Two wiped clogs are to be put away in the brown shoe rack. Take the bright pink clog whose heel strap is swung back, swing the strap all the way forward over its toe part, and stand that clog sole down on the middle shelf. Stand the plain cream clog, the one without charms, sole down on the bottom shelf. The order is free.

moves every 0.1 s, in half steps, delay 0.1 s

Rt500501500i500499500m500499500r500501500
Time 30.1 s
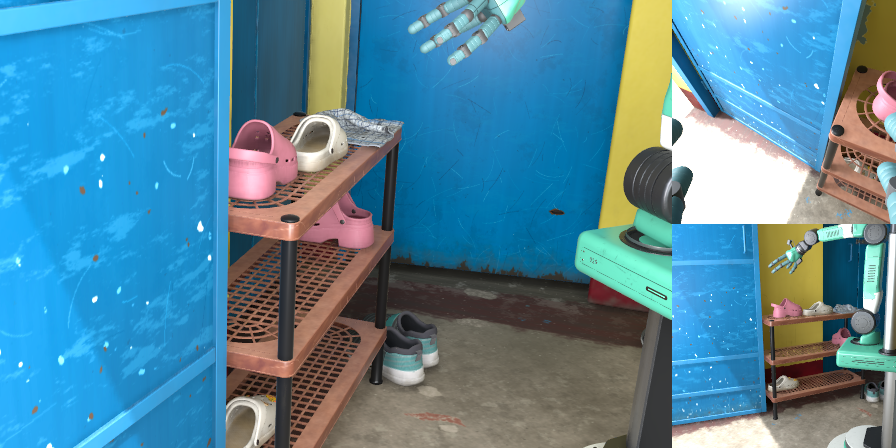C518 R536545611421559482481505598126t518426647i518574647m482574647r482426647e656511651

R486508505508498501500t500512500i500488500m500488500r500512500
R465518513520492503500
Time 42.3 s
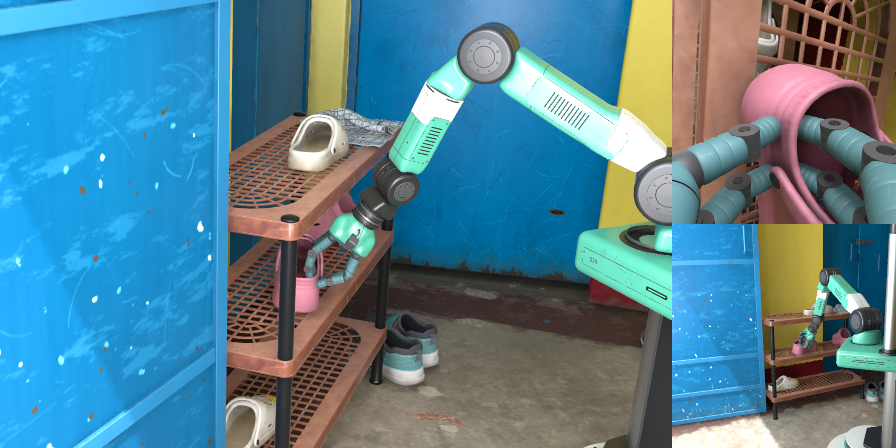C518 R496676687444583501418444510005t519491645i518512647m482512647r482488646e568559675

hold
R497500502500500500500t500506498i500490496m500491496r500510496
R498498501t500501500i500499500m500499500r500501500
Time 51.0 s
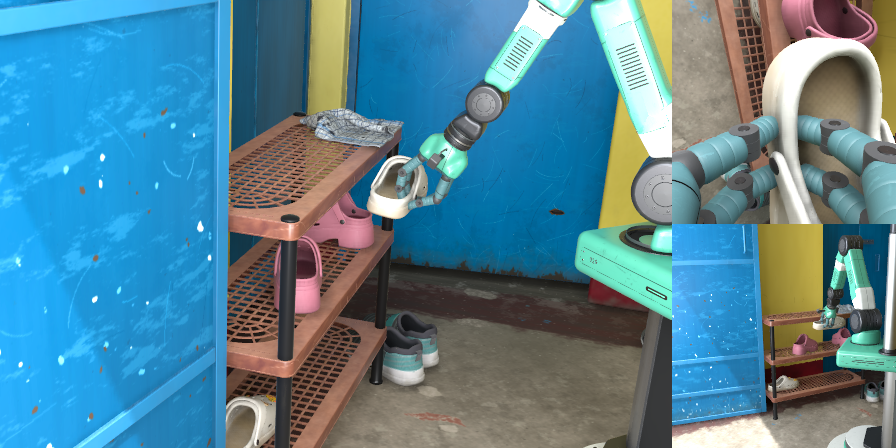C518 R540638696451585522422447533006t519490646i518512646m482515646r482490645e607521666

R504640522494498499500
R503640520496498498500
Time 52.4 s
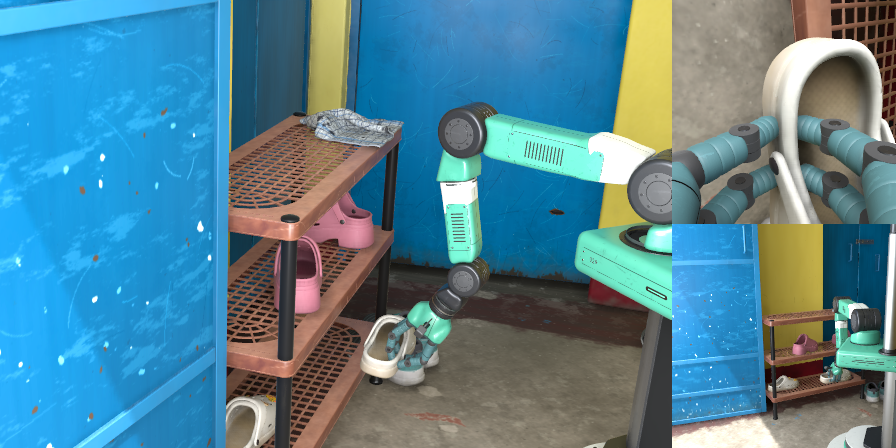C518 R543733711452586519421449534005t519491646i518512646m482515646r482490646e567604703

R500544507
hold
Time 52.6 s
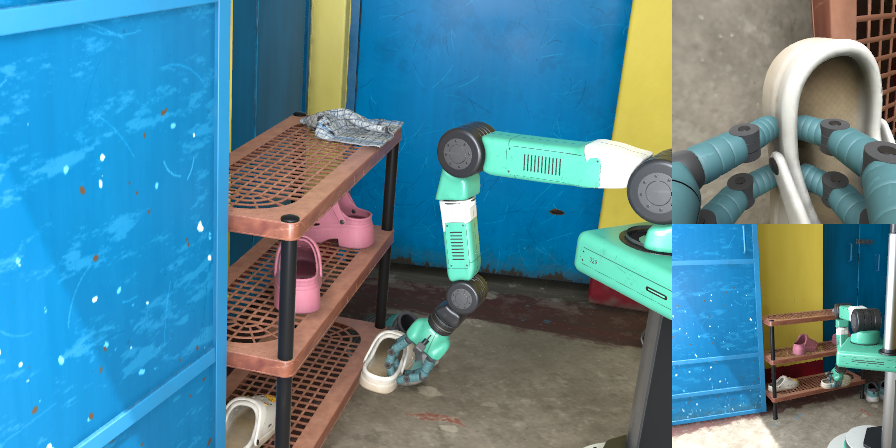C518 R543742712452586519421449534005t519491646i518512646m482515646r482490646e568613704

hold
hold
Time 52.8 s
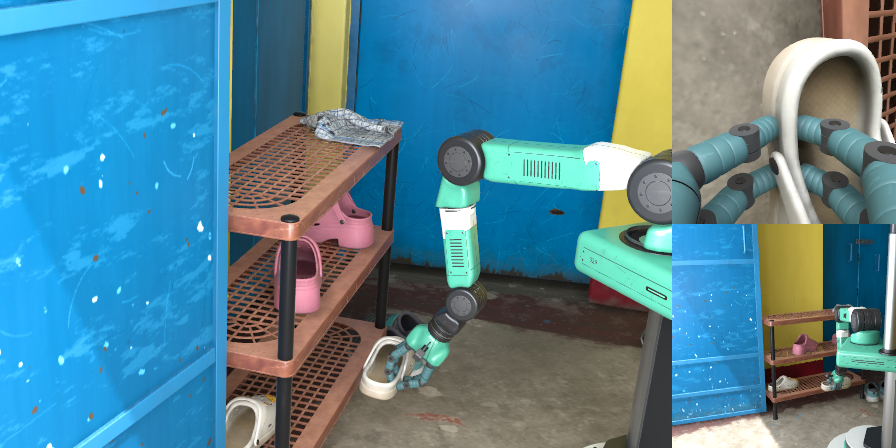C518 R543744712452586519421449534005t519491646i518512646m482515646r482490646e568615704

hold
R478502507
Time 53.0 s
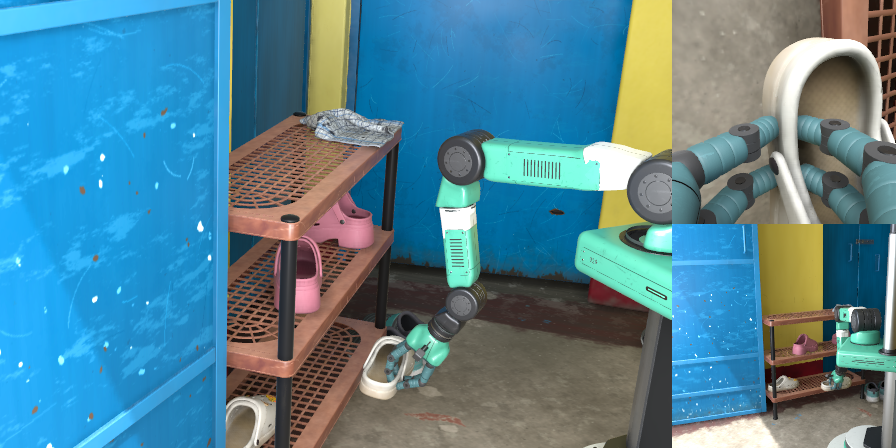C518 R543744712452586519421449534005t519491646i518512646m482515646r482490646e568615704

R452506513m500482492r500514494
R426508520503500500500
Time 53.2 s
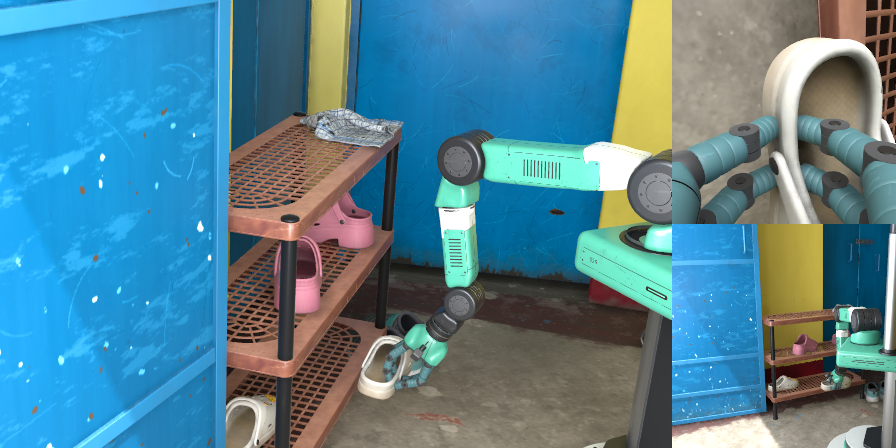C518 R541745713452586519422448535005t519491646i518512646m482514646r482490646e568615704

R413510524
R406510528
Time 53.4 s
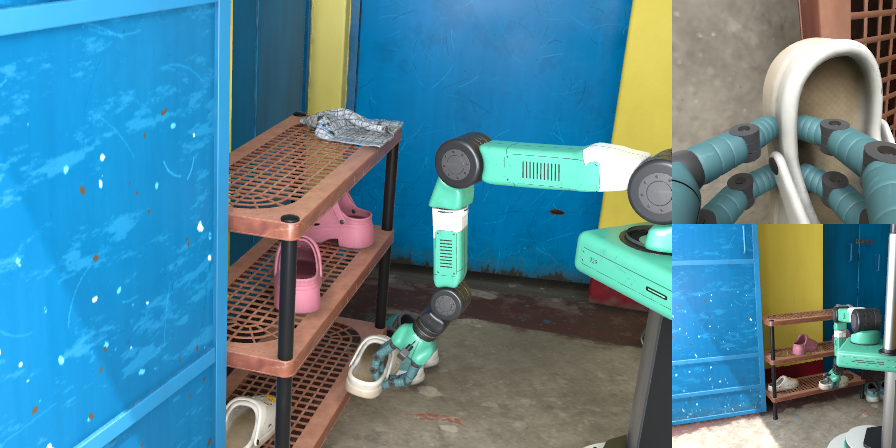C518 R533746715452586519422448534005t519491646i518512646m482514646r482490646e567616702

R404510529502498499500
R404508529
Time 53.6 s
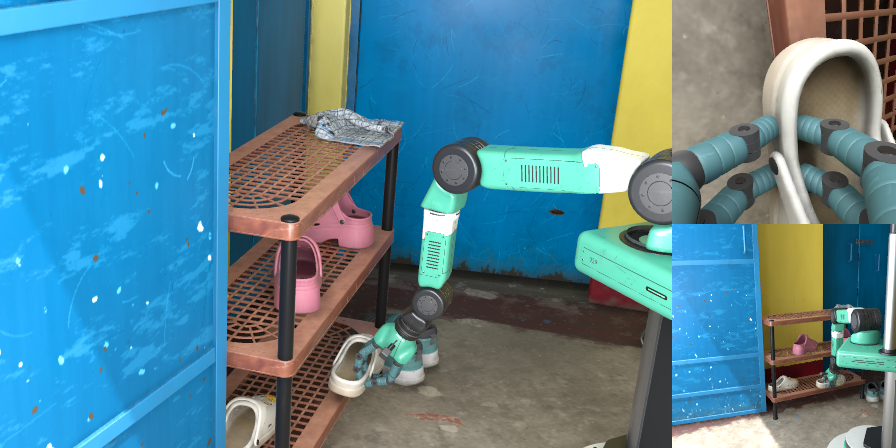C518 R524747718452586519421448534005t519491646i518512646m482514646r482490646e565618699

R410510527
R428518521503500500500
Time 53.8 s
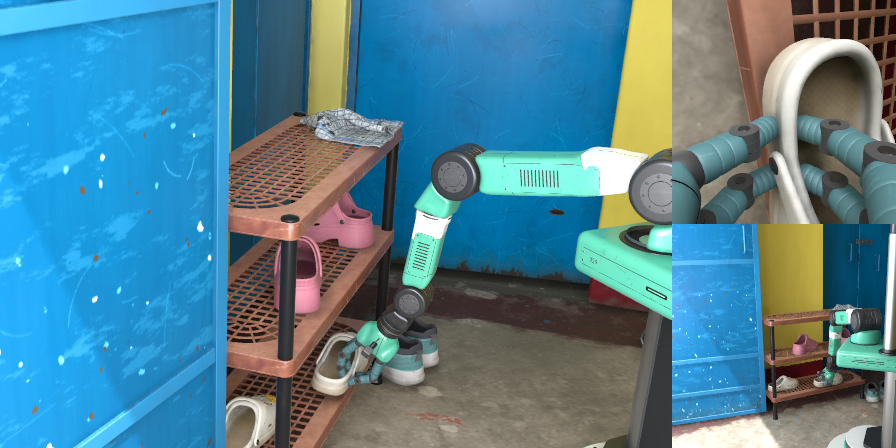C518 R515748721453586519421449533005t519491646i518512646m482514646r482490646e564621697

R454524515
R478518507
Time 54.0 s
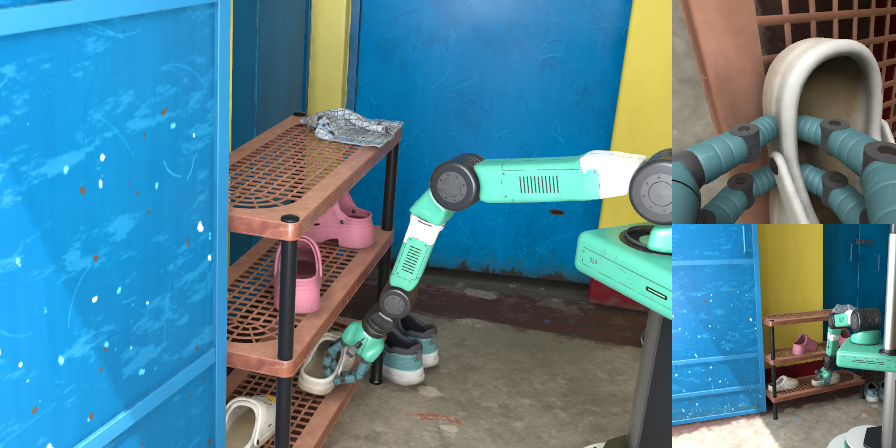C518 R508750723453586520421449533005t519491646i518512646m482514646r482490646e564625696

hold
hold
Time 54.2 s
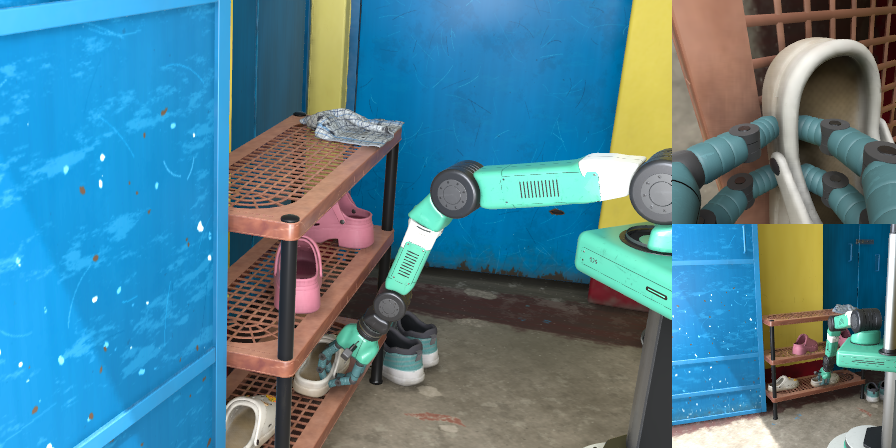C518 R507751724453586520421449533005t519491646i518512646m482515646r482490646e564629695

R500504500
hold
Rt500507497i500491497m500490496r500507498
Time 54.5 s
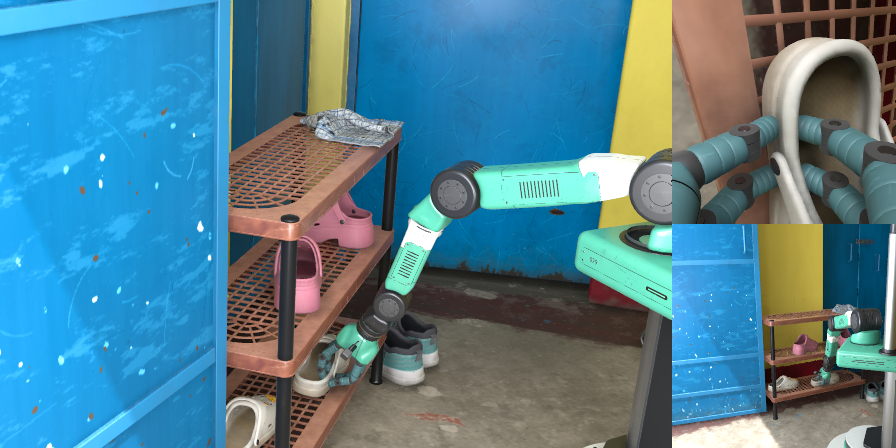C518 R506751724453586520421449533005t519491646i518512646m482515646r482490646e564629695

R500502500t500499500i500499500m500499500r500500501
Rt500498500i500502500m500502500r500498500
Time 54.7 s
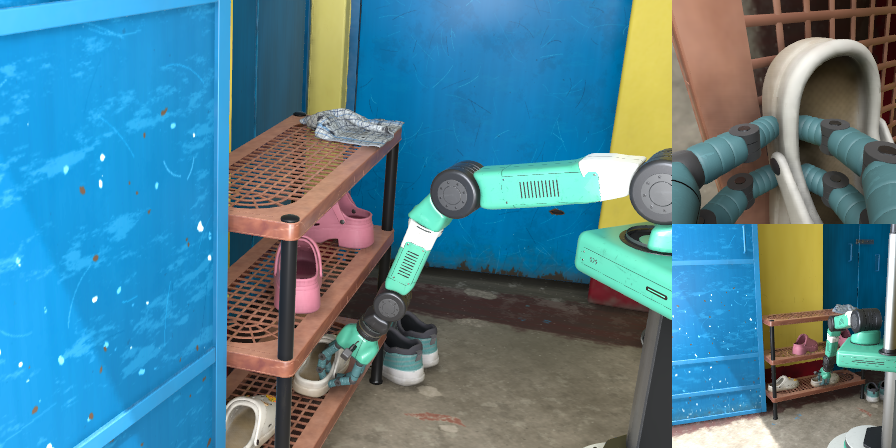C518 R506751724453586520421449533006t519491646i518513646m482515646r482490646e564629695

Rt500496500i500504500m500504500r500496500
Rt500488500i500510499m500510499r500488500
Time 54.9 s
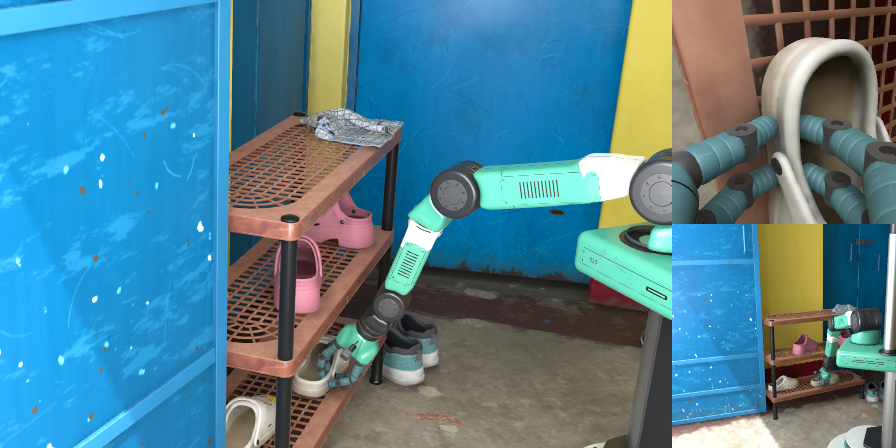C518 R506751724453586520421448533009t519489646i518515647m482518647r482489645e564629695

Rt500472500i500524499m500523499r500473500
R502488496501500504500t500468500i500529500m500530500r500468501
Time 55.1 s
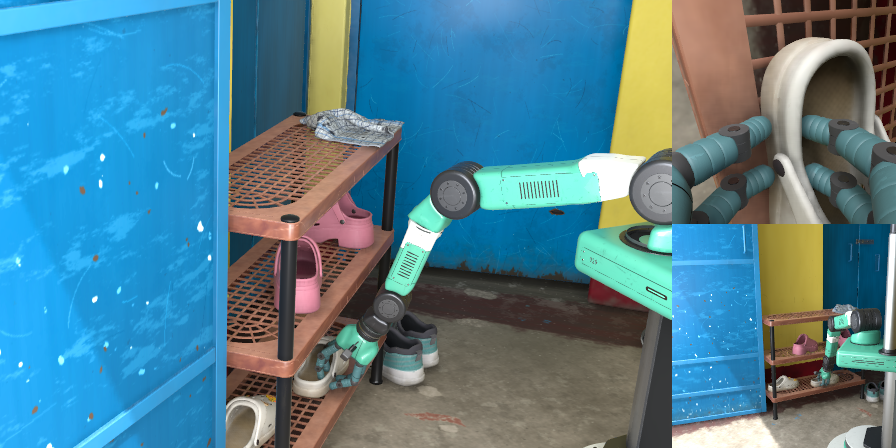C518 R506751724453586520421448533023t519481646i518520646m482523646r482482646e564629695

R507472492502500513500t500478500i500522500m500519500r500477500
R521458482504500519500t500487500i500511500m500508500r500488500
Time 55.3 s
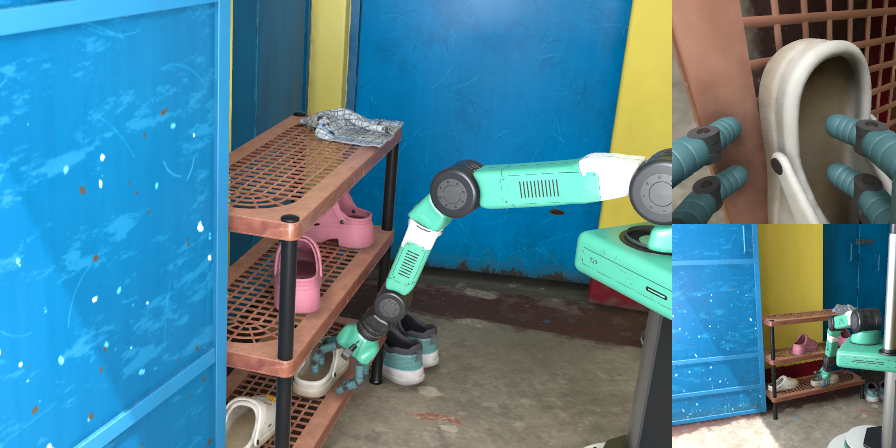C518 R506750723451585521422447533063t519460646i518539647m482542647r482461647e564629695

R539452471504500519500t500497500
R564450462504500512500
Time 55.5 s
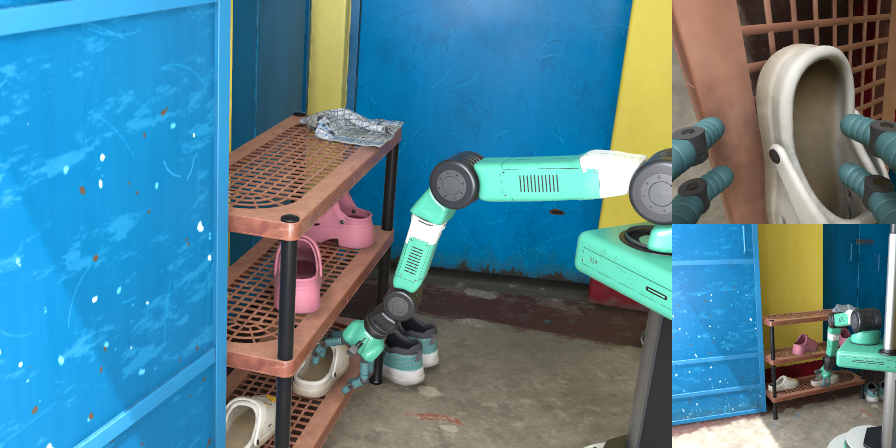C518 R509745721445581522426441532075t519454646i518545647m482546647r482455646e564624695

R591450462t500501500
R610450463500500497500
